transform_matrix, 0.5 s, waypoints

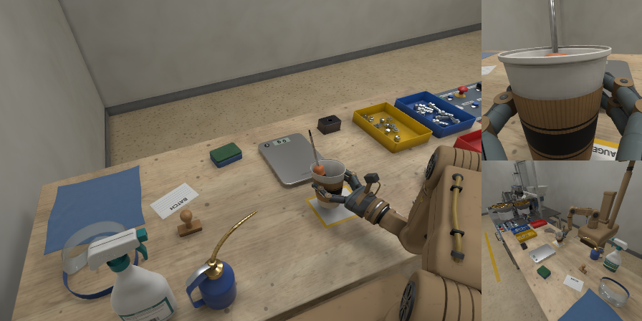R 448 -118 100, 95 32 2, 32 -95 -3, 64, tips 0 -43 122, 10 37 123, -10 35 123. Camera 11 242 642, 72 -22 -66, -34 -94 -7
matrix: -0.011 0.319 0.948 0.448 -0.031 -0.948 0.318 -0.118 0.999 -0.026 0.020 0.100; gripper: 0.064; thumb: 0.000 -0.043 0.122; index: 0.010 0.037 0.123; middle: -0.010 0.035 0.123

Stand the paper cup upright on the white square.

matrix: -0.063 0.209 0.976 0.432 -0.009 -0.978 0.208 -0.149 0.998 0.004 0.064 0.092; gripper: 0.050; thumb: 0.000 -0.036 0.122; index: 0.010 0.031 0.122; middle: -0.010 0.028 0.122
